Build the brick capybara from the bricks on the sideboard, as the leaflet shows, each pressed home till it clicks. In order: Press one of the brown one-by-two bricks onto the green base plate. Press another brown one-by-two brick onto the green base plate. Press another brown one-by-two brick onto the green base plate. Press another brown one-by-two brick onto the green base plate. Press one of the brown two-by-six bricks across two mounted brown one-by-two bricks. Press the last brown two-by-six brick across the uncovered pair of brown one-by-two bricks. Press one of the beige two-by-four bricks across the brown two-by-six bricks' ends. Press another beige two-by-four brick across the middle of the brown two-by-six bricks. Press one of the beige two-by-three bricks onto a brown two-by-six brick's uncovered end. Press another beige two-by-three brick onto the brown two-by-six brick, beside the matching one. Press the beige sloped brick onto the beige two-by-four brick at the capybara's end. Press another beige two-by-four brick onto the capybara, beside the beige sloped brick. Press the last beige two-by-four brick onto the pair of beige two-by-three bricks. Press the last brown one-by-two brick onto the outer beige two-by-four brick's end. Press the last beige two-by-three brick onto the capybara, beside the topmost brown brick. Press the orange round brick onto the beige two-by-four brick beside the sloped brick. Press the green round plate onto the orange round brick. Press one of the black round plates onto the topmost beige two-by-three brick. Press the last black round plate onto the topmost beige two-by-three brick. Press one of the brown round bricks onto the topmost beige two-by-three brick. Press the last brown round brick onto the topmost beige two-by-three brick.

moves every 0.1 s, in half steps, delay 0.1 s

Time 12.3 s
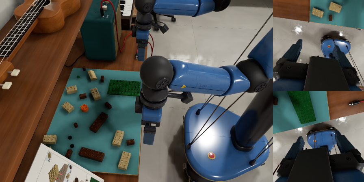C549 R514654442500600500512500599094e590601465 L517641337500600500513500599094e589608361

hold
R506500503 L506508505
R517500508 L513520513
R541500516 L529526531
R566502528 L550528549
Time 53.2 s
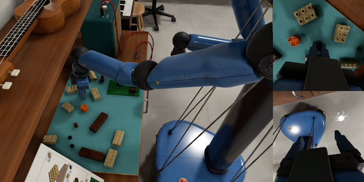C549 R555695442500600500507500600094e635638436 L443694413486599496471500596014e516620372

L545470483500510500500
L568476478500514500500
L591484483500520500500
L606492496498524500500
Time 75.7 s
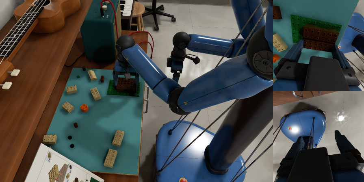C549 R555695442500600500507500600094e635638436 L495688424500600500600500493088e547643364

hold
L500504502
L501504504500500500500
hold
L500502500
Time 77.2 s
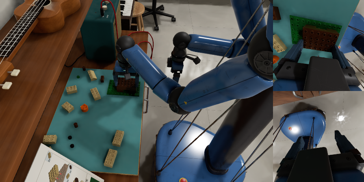C549 R555695442500600500507500600094e635637436 L495689425500600500600500493088e547643365

L500500500
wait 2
L500500500500500500510
L500500500500500500505
L500498500
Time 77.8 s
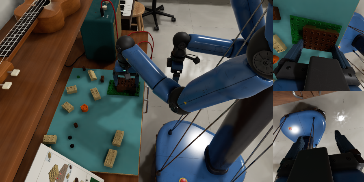C549 R555695442500600500507500600094e635638436 L495689425500600500600500493088e547643365

hold
hold
hold
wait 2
L500496500
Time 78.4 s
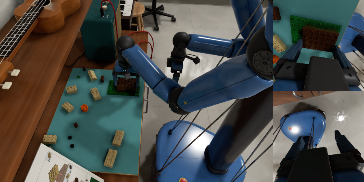C549 R555695442500600500507500600094e635638436 L495689425500600500600500493093e547643365

L500492500
L500490500
L500492498
hold
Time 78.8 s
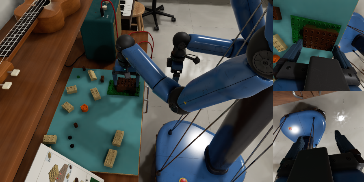C549 R555695442500600500507500600094e635638436 L495687425500600500600500493093e547643365

L500498500
hold
hold
L500500500500500500483
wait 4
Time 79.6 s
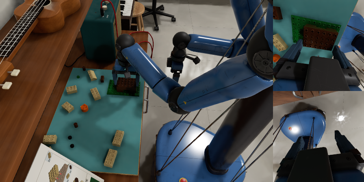C549 R555695442500600500507500600094e635638436 L495687425500600500600500493093e547643365

hold
hold
hold
L500492490500496500500
L496486473500488500500
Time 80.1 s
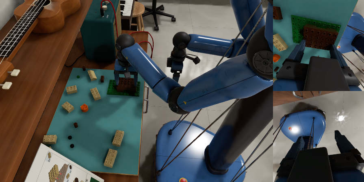C549 R555695442500600500507500600094e635638436 L495687424500600500600500493076e547643364

L492488446500476500500
L490492420500464500500
L487498401500456500500
L484504390498452500500
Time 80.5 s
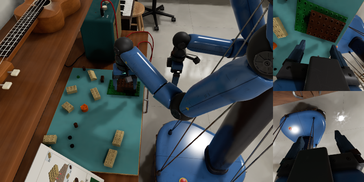C549 R555695442500600500507500600094e635638436 L494684413500600500599500510076e549646358

L485508386498450500500
L485510386500448500500
L483510386500448500500
L483510386498448500500
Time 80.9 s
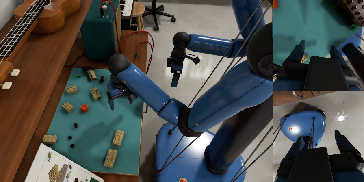C549 R555695442500600500507500600094e635638436 L490686389500600501588500547076e554650346

L483510384498448500500
L485510386498448500500
L485510386498448500500
L482510388498450500500
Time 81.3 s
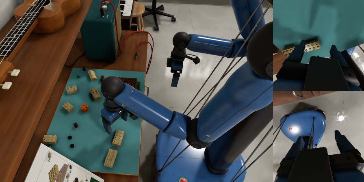C549 R555695442500600500507500600094e635638436 L487688363500600500563500578076e559652338

L483508396500454500500
L487506411498460500500
L491506438498472502500
L493504465498484502500
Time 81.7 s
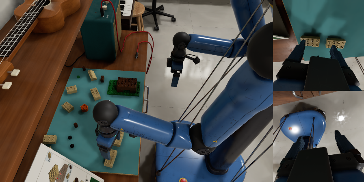C549 R555695442500600500507500600094e635638436 L484689341501600501532499595076e560653334

L498502484
L499500496
L500500500500500500500
hold
L498502500
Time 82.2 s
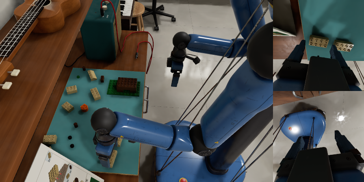C549 R555695442500600500507500600094e635638436 L483690336500600500525500597076e560653333

L498516502
L498532502
L500532500
L500520500
